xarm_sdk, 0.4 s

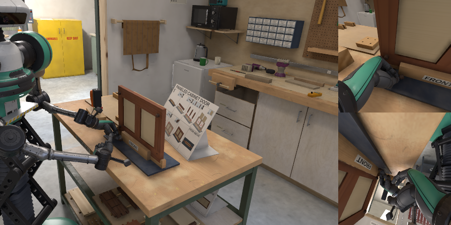R 435 86 93, -13 92 38, -34 32 -89, 40, tips 15 20 124, 24 74 125, 6 74 126, -10 40 66, -21 39 60. L 425 239 29, 64 -11 -76, -21 -98 -4, 0, tips 15 -42 124, 17 -52 125, 6 -44 70, -10 -40 62, -21 -40 56. Base. Camera 829 -1026 700, -10 93 -37, 99 13 6
right.set_servo_cartesian([434.6, 86.0, 93.4, -66.9, 15.5, 14.8])
right.set_gripper_position(350)
right.move_thumb(15.3, 19.6, 124.2)
right.move_index(23.6, 74.1, 125.2)
right.move_middle(5.7, 74.2, 125.6)
right.move_ring(-10.0, 40.3, 66.3)
right.move_little(-20.9, 39.1, 59.5)
left.set_servo_cartesian([424.5, 238.8, 28.5, -177.3, -40.3, -14.0])
left.set_gripper_position(0)
left.move_thumb(15.5, -41.8, 124.1)
left.move_index(16.6, -51.8, 125.0)
left.move_middle(6.0, -43.9, 69.5)
left.move_ring(-9.6, -39.8, 62.0)
left.move_little(-21.1, -39.8, 55.7)
base.move(0.0, 0.0, 0.0)

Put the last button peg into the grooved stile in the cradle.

right.set_servo_cartesian([435.1, 86.3, 93.3, -66.9, 15.5, 14.8])
right.set_gripper_position(352)
right.move_thumb(15.3, 20.0, 124.3)
right.move_index(23.6, 74.0, 125.2)
right.move_middle(5.8, 74.9, 125.5)
right.move_little(-21.4, 39.0, 58.9)
left.set_servo_cartesian([425.2, 239.1, 27.0, -177.3, -40.2, -14.0])
left.set_gripper_position(38)
left.move_thumb(15.0, -31.6, 124.1)
left.move_index(15.2, -61.6, 125.0)
left.move_middle(6.0, -43.9, 71.5)
left.move_ring(-9.6, -40.5, 63.2)
left.move_little(-21.7, -40.5, 56.5)
base.move(0.1, 0.0, 0.0)
